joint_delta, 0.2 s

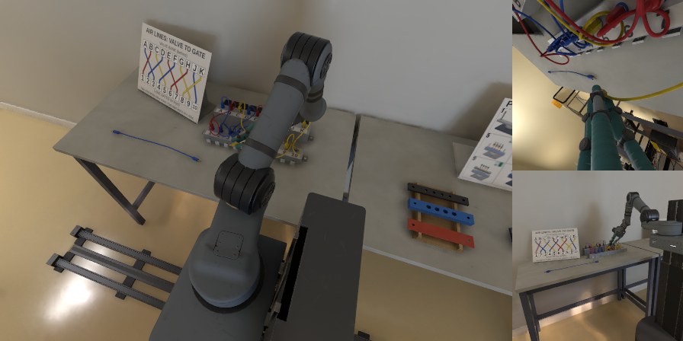R joints 84 18 52 108 33 73 -92, 225 -455 110, 76 18 -63, -60 -18 -78, 17. Torso joints 833. Base. Camera -37 101 796, 19 -54 -82, -95 -32 0

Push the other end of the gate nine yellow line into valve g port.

R483480429470439472617483 B500500500
